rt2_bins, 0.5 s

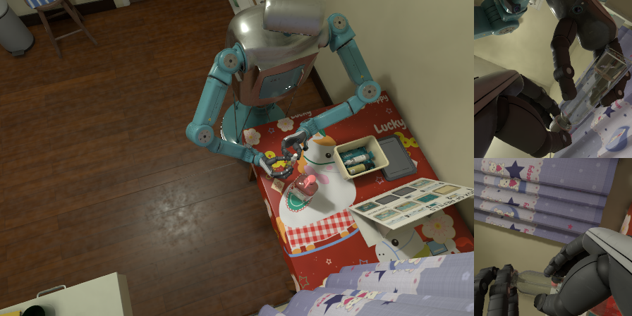R 516 -134 894, 27 78 57, 95 -30 -4, 25, tips 14 26 124, 20 65 125, 5 67 125. L 510 -122 950, 85 -33 41, 42 89 -15, 17, tips 15 -30 125, 21 -63 125, 4 -60 124. Base. Camera 834 -537 2061, -34 17 -93, 39 92 3

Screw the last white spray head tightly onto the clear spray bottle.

0 129 128 128 131 133 195 229 129 131 127 128 125 127 128 127 128 129 130 127 127 123 69 251 128 128 128 128 128 128 128 128 128 128 128 128
